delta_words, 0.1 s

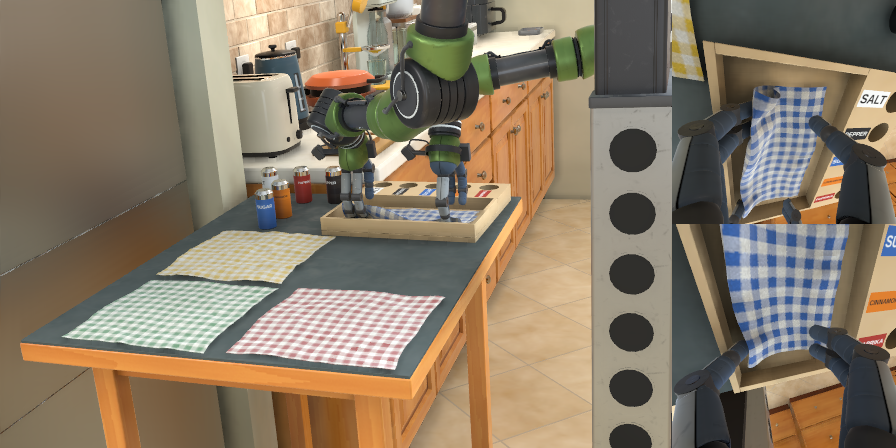R 179 478 1614, 9 97 23, 35 -25 90, 65, tips 0 -47 146, 12 36 147, -12 36 147. L 13 474 1692, 8 97 23, 35 -25 90, 55, tips 0 37 146, 12 -36 147, -12 -35 146. Base. Camera 525, -3 29 96, 100 9 0

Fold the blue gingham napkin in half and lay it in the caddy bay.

R left 3 up 9 near 7 tipnear 2 tipleft 1 open 6t500495500i500500500m500500500 L left 2 up 8 near 5 tipnear 3 tipleft 1 close 1t500500500i500500500m500500500 B500500500
